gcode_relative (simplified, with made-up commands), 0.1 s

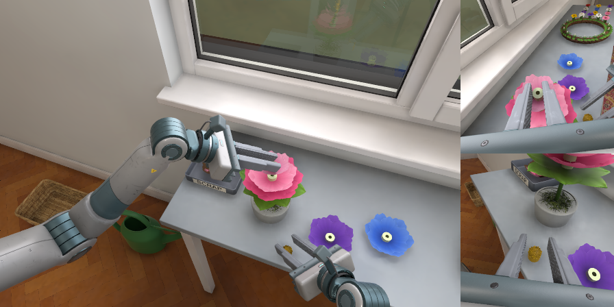R 428 -344 53, 65 45 -61, 56 -83 0, 40. L 558 -297 223, 23 -81 -54, -96 -27 0, 19. Camera 87 -276 847, 62 10 -78, 9 -99 -6

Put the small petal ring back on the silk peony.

T1 G91 G1 X0.0 Y0.1 Z-2.0
T2 G91 G1 X0.0 Y0.2 Z-2.0 A0.0 B0.0 C0.0 S18.4
